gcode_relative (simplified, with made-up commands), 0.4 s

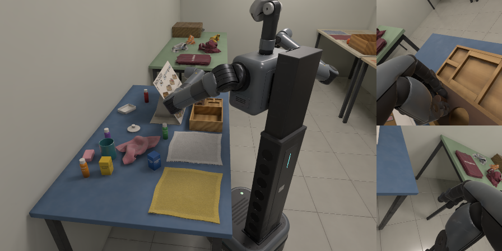R 372 -479 265, 0 0 -100, 100 0 0, 96, tips 17 -13 122, 29 106 123, 6 107 125, -18 107 121. L 533 -57 82, 1 -1 -100, -36 93 -1, 8, tips 17 -35 124, 24 -58 124, 6 -60 125, -14 -43 56. Base. Camera -599 968 789, 66 -54 -52, -63 -78 -1

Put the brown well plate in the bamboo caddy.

T2 G91 G1 X-0.2 Y1.0 Z-11.0 A0.0 B0.0 C0.0 S0.0
